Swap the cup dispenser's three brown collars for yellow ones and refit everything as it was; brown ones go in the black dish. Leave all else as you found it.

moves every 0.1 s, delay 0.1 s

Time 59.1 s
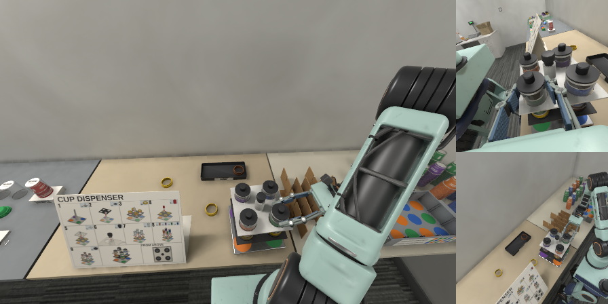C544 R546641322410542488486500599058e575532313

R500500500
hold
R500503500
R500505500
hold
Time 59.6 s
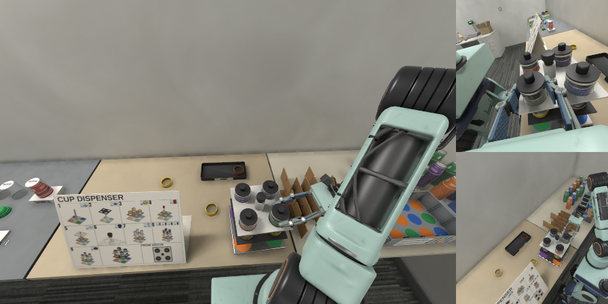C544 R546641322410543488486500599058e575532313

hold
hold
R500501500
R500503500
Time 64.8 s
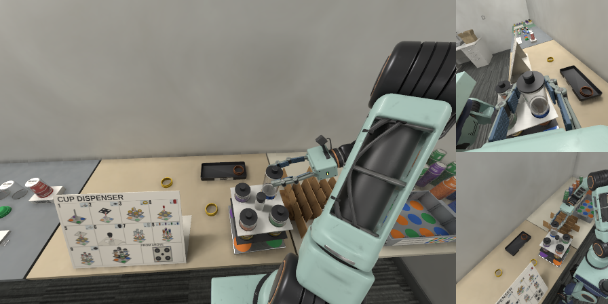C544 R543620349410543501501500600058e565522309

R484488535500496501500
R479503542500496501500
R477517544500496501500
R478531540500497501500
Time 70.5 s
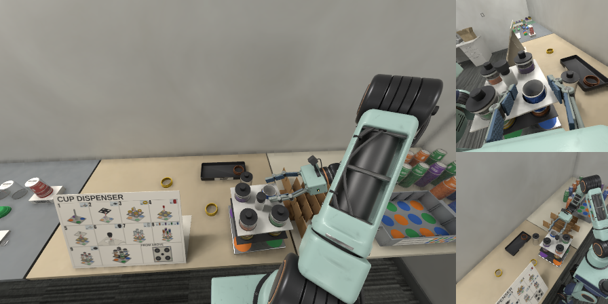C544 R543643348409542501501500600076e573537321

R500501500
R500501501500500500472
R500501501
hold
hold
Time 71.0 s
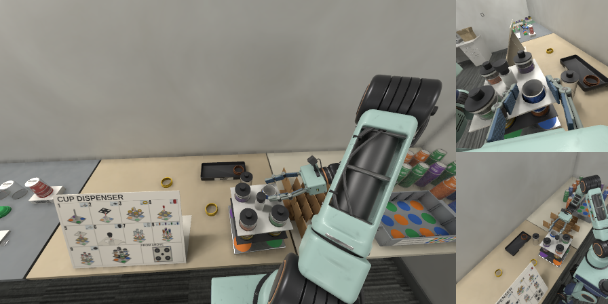C544 R543644349409542501500500600064e573538321

hold
hold
hold
hold
R500490499
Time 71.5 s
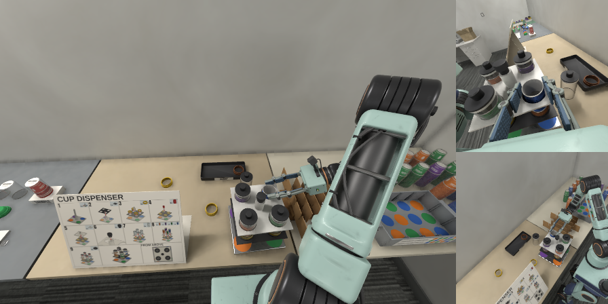C544 R543644349409542501500500600051e573538321

R500479499
R500470499
R500465500500500500500
R500463501
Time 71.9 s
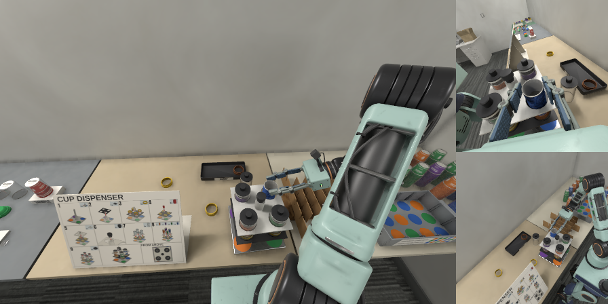C544 R543634348410543501501500600051e570532317

R499464500
R499465500
R499466502
R500472512500502502500
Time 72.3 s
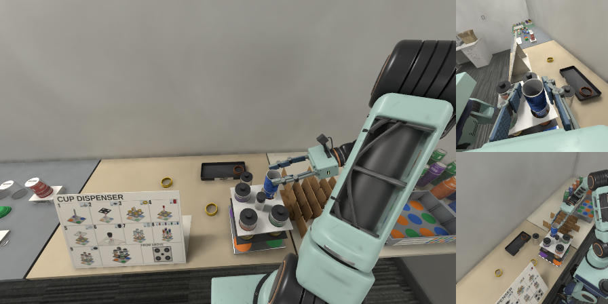C544 R543619349410543501501500600051e565523310

R501480525500504502500
R502490540500505502500
R503502550500505502500
R504517550500506501500
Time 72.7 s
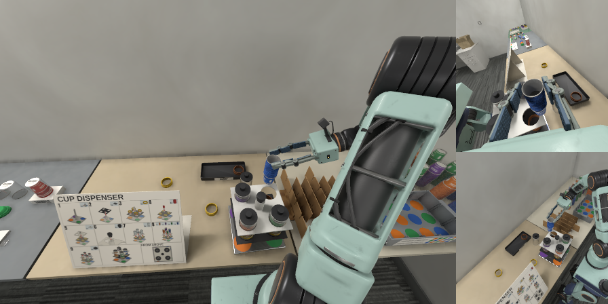C544 R543611362409541505506500600051e563522309

R505529545500506500500
R505539537501506499500
R504546530501505499500
R504551522501505499500
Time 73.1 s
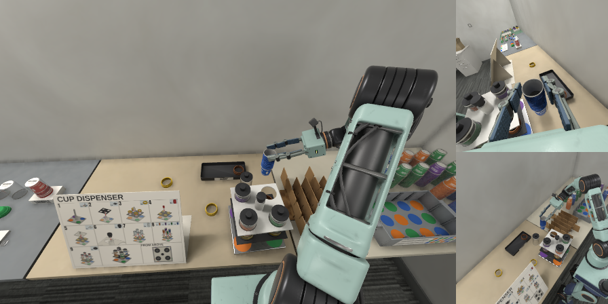C544 R545625379409541511513500599051e568534320

R504554515500504498500
R503552509500503498500
R501548505500502499500e506531515
R501538502e504526512
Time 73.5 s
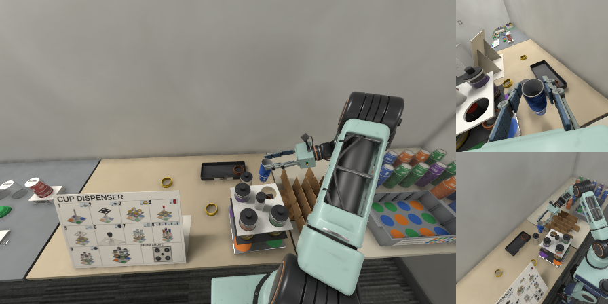C544 R546647385410542515517500599051e573549329

R500529500500501499500
R500522499
R500517500
R501509500
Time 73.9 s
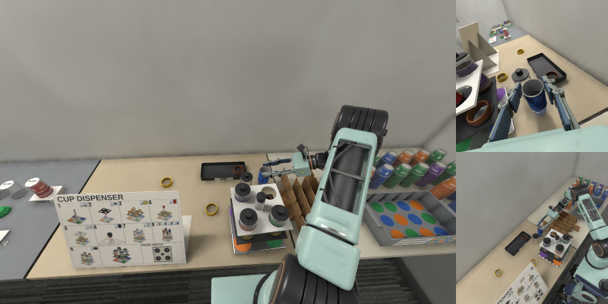C544 R546659386411542516518500598051e574559333

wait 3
R500501500
R500502500
hold
hold
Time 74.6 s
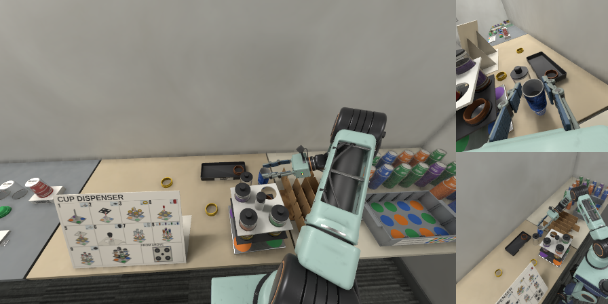C544 R547660386411542516518500598051e575561334

R500500500
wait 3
R500500500500500500517
hold
hold
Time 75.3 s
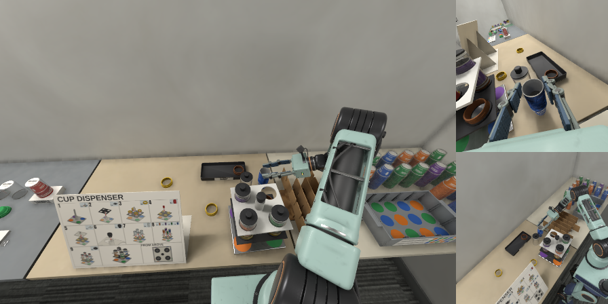C544 R547660386411542516518500598053e575560334

hold
hold
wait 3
R505493499
R511486498500500500508
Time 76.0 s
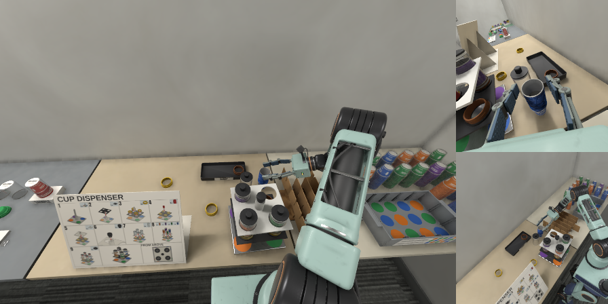C544 R547660386411542516518500598068e575560334

R519481496500498499500
R524483491500496499500
R530490481500495499500
R533499470500494500500
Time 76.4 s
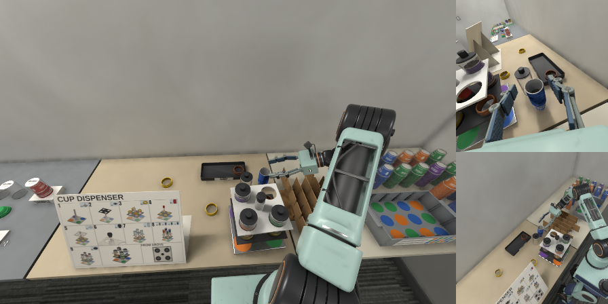C544 R554653384411543514515500599076e577557331

R527506460500494500500
R517510455499495500500
R507510452499495500500
R500510453500495501500
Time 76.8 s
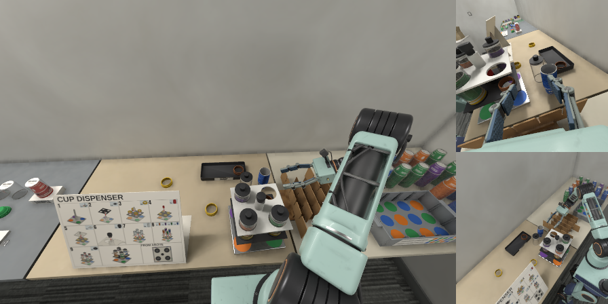C544 R565655368410544507507500600076e583558327

R494509462500496501500
R488508470
R483506483500498500500
R478506492500498500500e491498506
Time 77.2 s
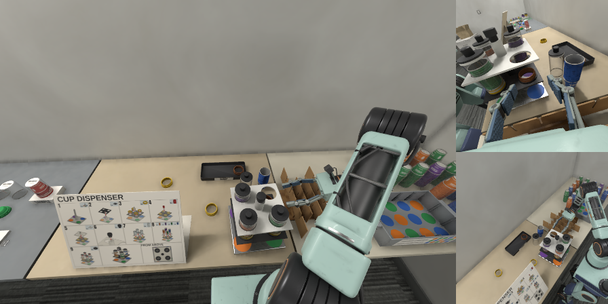C544 R563659351410543503503500600076e585555324

R476507498e489499508
R475507500499499500500
R475505501
R476504501
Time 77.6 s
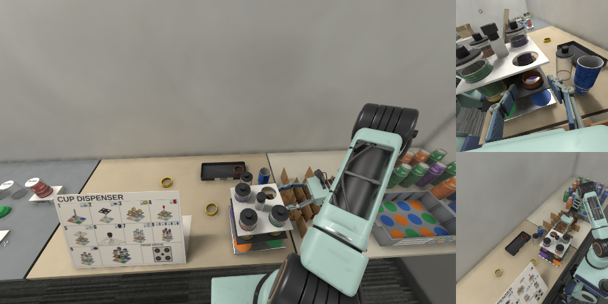C544 R553661348409543501501500600076e581554327

R479504500
R484502500
R491501500
hold
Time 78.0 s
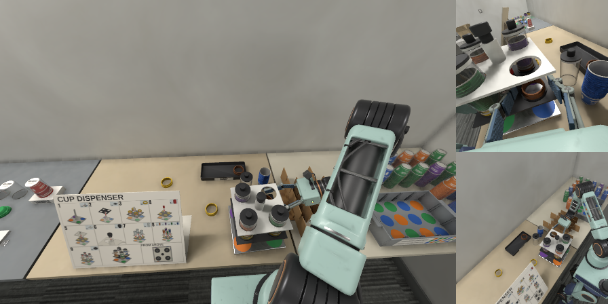C544 R544663349410543500501500600076e578553328

hold
hold
hold
R500501500500500500477
hold
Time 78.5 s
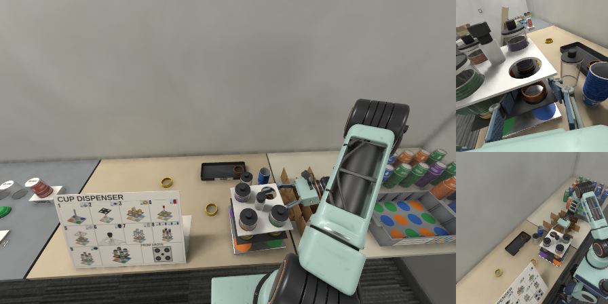C544 R543663349410543500501500600076e577553328

hold
hold
hold
hold
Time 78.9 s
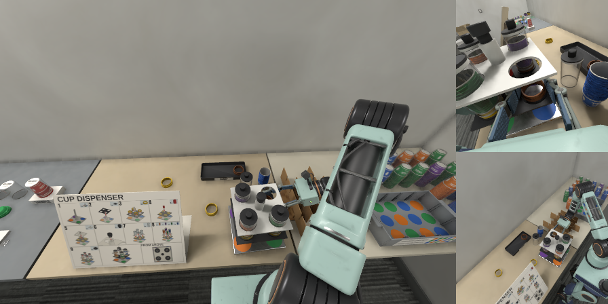C544 R543663349410543500501500600058e577553328

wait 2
R500498500
R500496500
R500495500
R502495500
R510496500
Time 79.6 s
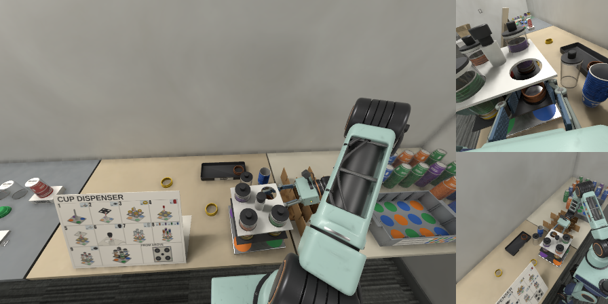C544 R543662349410543501501500600058e577552328

R520497500
R529497499
R533497499
R535496499
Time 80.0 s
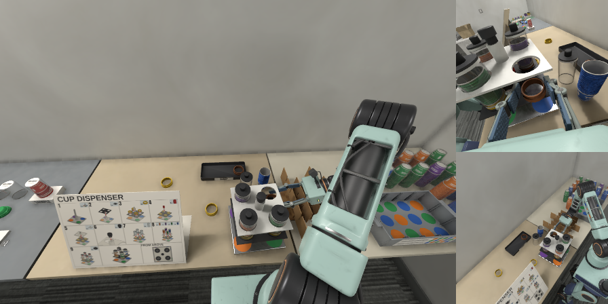C544 R551660348410543500501500600058e580552326

R535495501
R529491508500500498500
R521486517500501496500
R509480530500501495500
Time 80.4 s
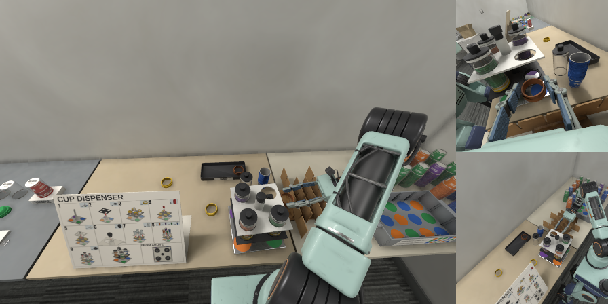C544 R565658350410543501501500600058e585555324

R498476540500502496500
R485476545500502496500
R476478545501503496500
R469481542501504497500e473485508
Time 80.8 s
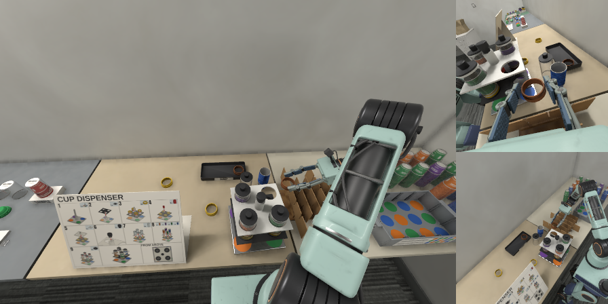C544 R565649365413549502503501600058e579550326

R464485538500504497500e473486507
R460490535500504497500e473487505
R456493532500504497500
R453496529500504497500
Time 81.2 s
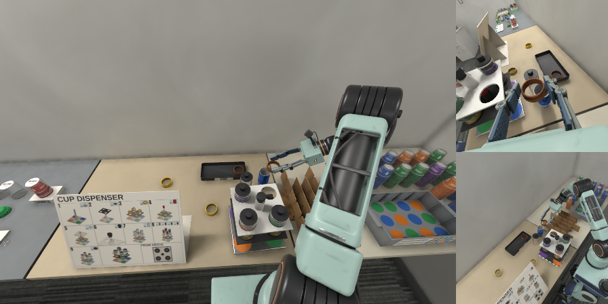C544 R550642382416554506508500600058e567544329

R451499526500504497500
R451502523500504497500
R450505521500504497500
R450508518500504497500
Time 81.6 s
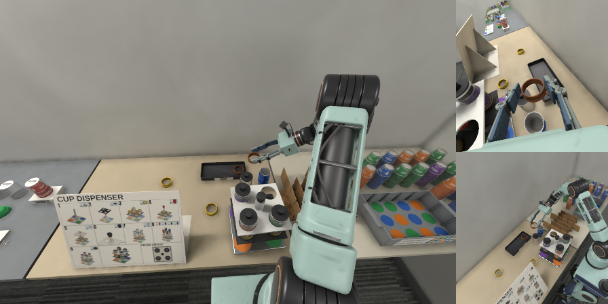C544 R529641394419558510513501599058e556540331

R450510516500504497500
R449514515500504497500
R449517514500504497500
R450521512500504497500
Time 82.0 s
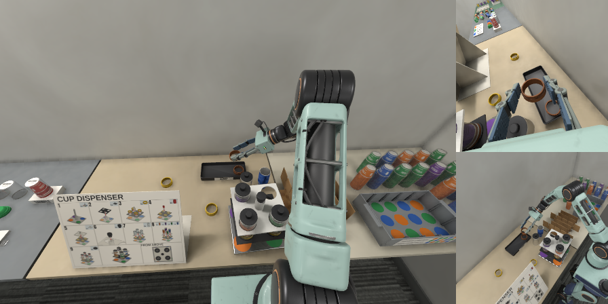C544 R508646401422562514518500598058e545539333

R452523510500504496500e472507508
R454528509499505496500e471511509
R458532508499505496500
R465533507500505496500
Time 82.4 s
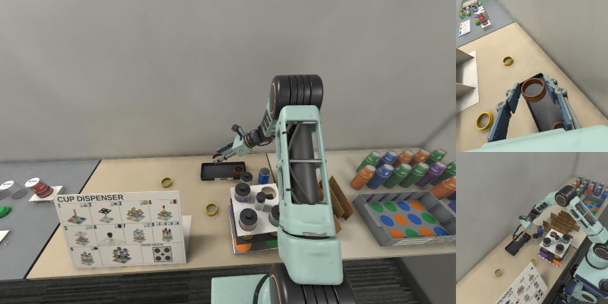C544 R487657406427566518524501597058e533543337

R472532506500504496500
R482526504499503497500
R490518503499502498500
R497508501
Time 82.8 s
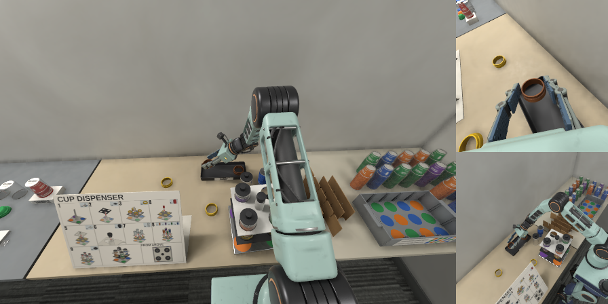C544 R474670408432570521530501596058e526551340

hold
R501500500
hold
R500501500
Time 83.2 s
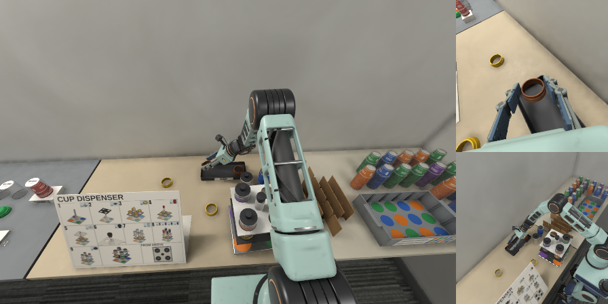C544 R473672408432571521530500595058e525552341

R501507499
R501514498
R501518499501501500500
R501519499
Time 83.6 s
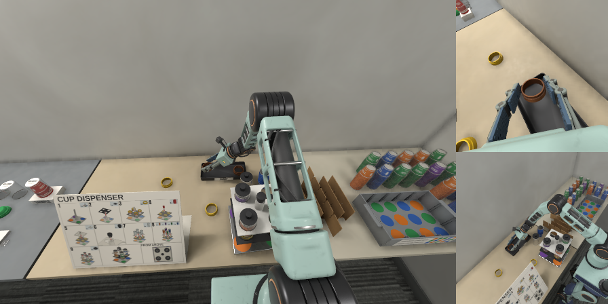C544 R473676408432571521530500595058e525554342

R500516499
R500513500
R500507500
hold
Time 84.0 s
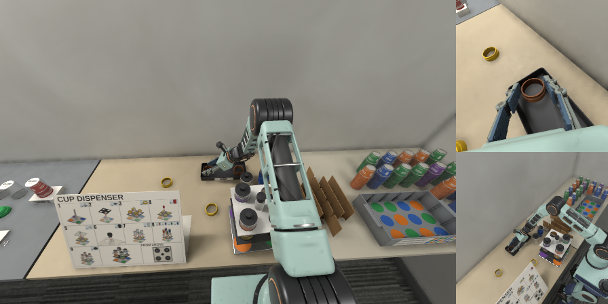C544 R474682408433570522531500595058e526559344

hold
R501500500500500499510
R501500500500500500507
R500500500
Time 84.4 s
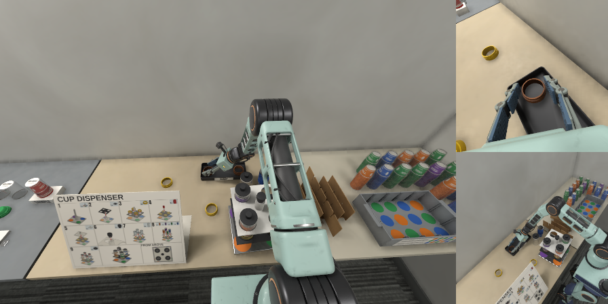C544 R474683408433571522531499595065e526559344

hold
hold
hold
R501490500
R502481500
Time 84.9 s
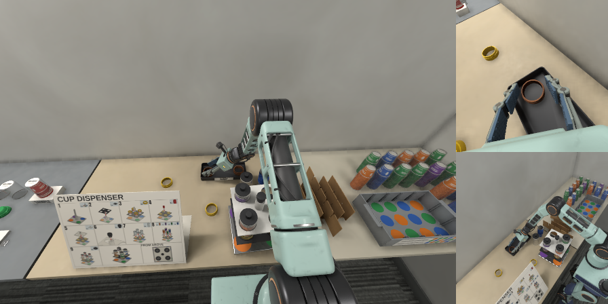C544 R474683408433570522531500595065e526560344

R501477498
R497479497500499501515
R485485494501498503500
R471493490501498506500e495499499
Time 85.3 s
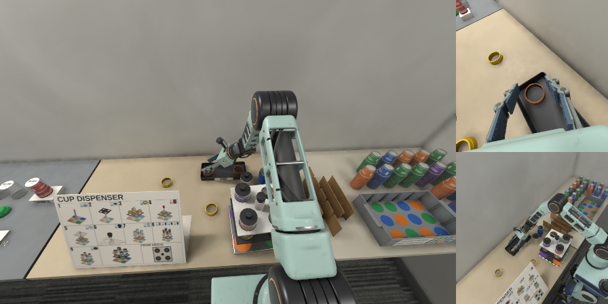C544 R474674407432570522531499595066e527553341

R459499486502498508500e492506502
R451502484502497509500
R449505483502497508500
R450506483503498508500
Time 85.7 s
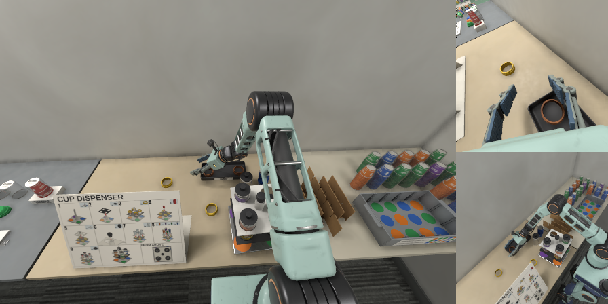C544 R457672401425562521527500596080e524554342

R450507483503498509500
R451509484502497509500
R455510486502498508500
R463511488502499508500
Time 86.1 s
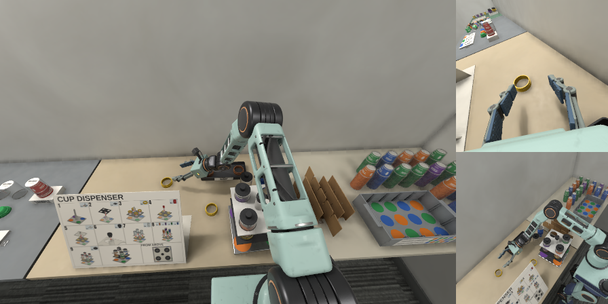C544 R436676394417551520524500597080e519563345

R474510492501499506500
R485509496501500504500
R493505498
R498502499500500501500
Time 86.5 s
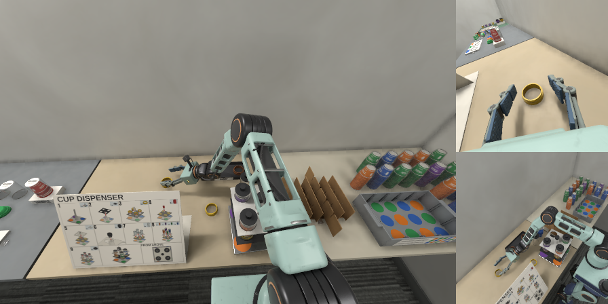C544 R423680391412543520523500597080e516573347

hold
hold
R500507499
R498513497
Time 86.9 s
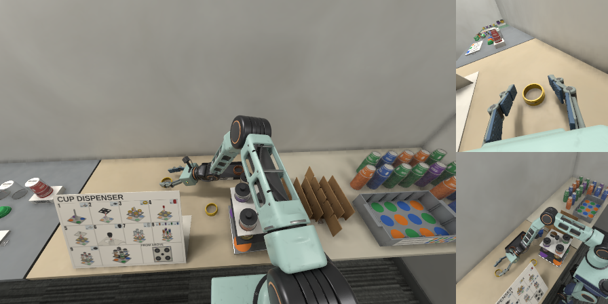C544 R423680390412543520523500597080e516574347

R497515497
R497512499
R498507500
hold
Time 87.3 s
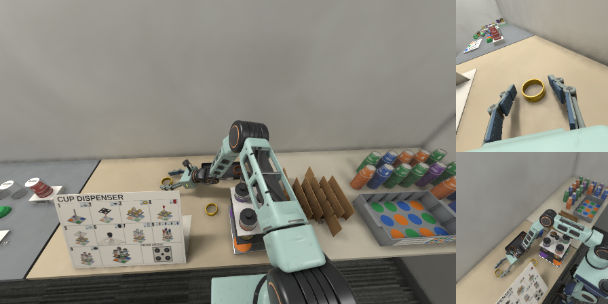C544 R422686390412542520523500597080e515579347

hold
R500500500500500500473
hold
hold
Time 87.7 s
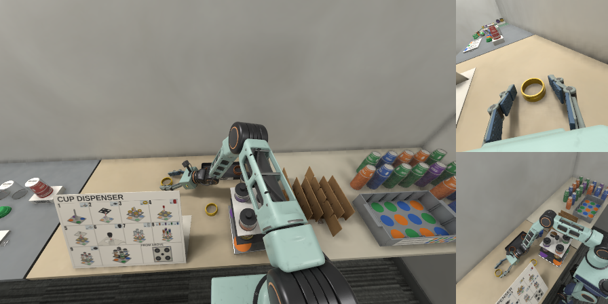C544 R422687390412542520523500597079e514579347

hold
hold
hold
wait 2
R500490500e497490498
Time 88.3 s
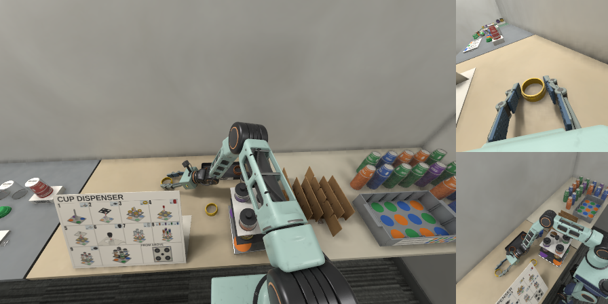C544 R422687390412542520523500597058e514579347

R501478500
R506465499500498501500
R515457498500496502500
R525455497500496502500
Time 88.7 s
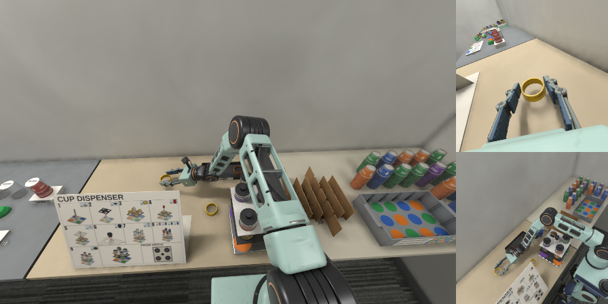C544 R423678390412542520522500598058e515571346

R532458496500496501500
R538462495500496501500
R542466495500497501500
R545469494500497501500
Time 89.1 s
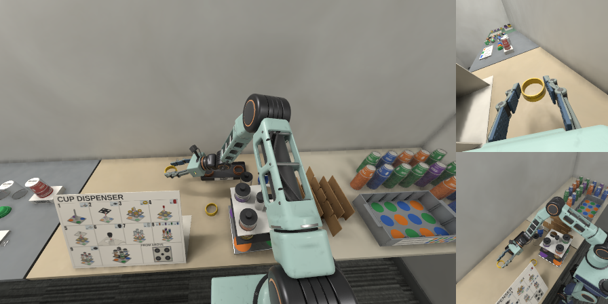C544 R435660388410541516517500599058e524555342

R547472493500497501500
R548475492500497501500
R549477492e520479486
R549479492500498500500
